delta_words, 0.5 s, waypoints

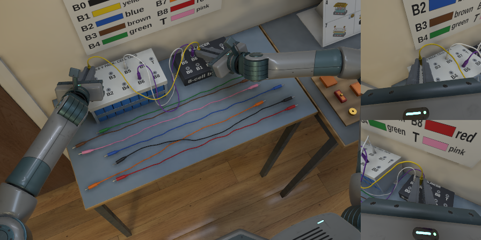R 47 965 745, -59 52 62, 72 -1 69, 9. L -318 922 641, -5 51 86, 100 1 5, 9. Base. Camera 1101, -2 89 45, 100 3 0

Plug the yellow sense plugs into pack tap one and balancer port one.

R left 3 down 41 tipleft 1 close 9 L right 1 down 22 away 2 tipaway 1 tipright 1 close 9 B500500500
